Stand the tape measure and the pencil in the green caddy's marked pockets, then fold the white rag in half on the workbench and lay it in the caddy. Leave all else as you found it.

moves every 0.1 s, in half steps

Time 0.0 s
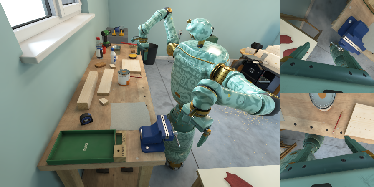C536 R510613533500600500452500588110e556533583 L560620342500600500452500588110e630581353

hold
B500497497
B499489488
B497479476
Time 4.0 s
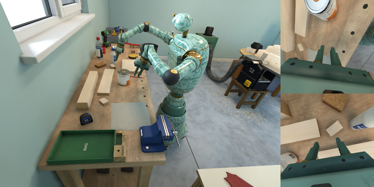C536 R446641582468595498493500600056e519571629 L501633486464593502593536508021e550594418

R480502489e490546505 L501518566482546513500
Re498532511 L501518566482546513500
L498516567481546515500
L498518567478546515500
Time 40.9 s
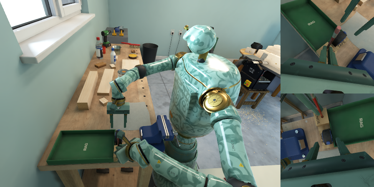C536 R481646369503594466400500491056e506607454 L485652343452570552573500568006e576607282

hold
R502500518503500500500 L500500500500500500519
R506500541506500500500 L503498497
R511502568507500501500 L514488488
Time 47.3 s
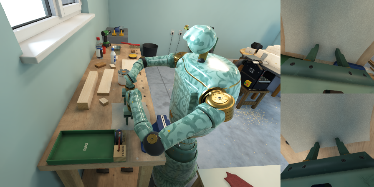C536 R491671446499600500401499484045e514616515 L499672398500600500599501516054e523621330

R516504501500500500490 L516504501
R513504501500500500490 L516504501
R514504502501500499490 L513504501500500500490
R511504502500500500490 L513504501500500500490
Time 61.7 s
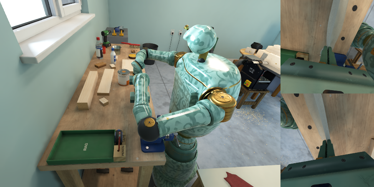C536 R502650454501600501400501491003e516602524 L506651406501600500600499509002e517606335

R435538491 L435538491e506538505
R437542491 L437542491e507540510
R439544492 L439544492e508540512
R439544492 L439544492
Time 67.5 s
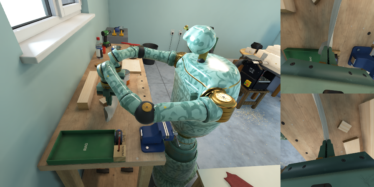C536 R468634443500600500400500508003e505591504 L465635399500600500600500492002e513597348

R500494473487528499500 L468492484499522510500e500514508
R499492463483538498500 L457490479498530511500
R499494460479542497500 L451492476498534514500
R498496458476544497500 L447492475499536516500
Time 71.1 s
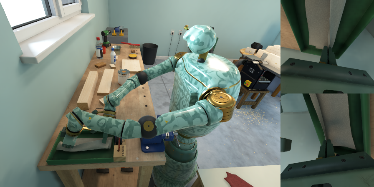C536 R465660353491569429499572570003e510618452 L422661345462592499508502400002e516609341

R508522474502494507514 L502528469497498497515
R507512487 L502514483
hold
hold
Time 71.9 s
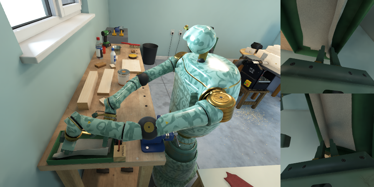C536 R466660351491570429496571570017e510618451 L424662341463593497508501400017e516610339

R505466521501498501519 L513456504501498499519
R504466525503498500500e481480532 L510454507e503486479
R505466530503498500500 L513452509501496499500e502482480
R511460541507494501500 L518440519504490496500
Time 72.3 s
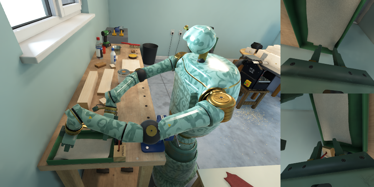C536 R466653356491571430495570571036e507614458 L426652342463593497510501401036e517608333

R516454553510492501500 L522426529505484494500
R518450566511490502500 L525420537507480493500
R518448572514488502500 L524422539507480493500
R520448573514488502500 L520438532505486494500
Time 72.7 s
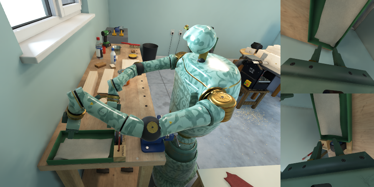C536 R470643369494576436488564576036e503608471 L431636349467594497524505403036e516602334

R521448571514488502500 L515458519504490496500
R521452571514488502500 L507478510503494497500
R518454566513488501500
R513464550511490500500
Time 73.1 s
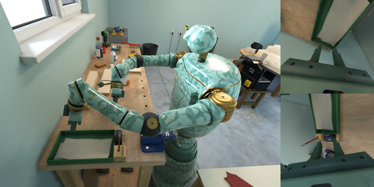C536 R474632384497582443481556581036e501600483 L432631352469595497529506404036e516599335

R510476534508494500500
R505488515
hold
R503498500
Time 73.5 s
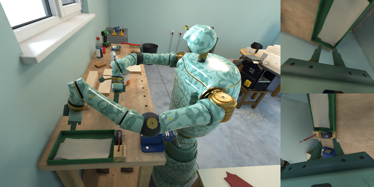C536 R475629389498584446479553582036e501597485 L432631352470595497528506404036e516599335

R503498500
hold
L501498501
hold
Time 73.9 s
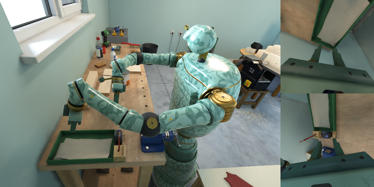C536 R475629389498584446479553582036e501597485 L432631352470595497528506404036e516599335

hold
hold
hold
hold
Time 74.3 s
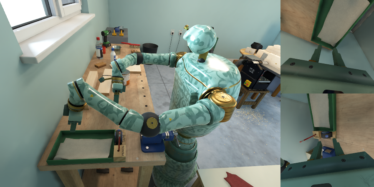C536 R475629389498584446479553582036e501597485 L432631352470595497528506404036e516599335

done
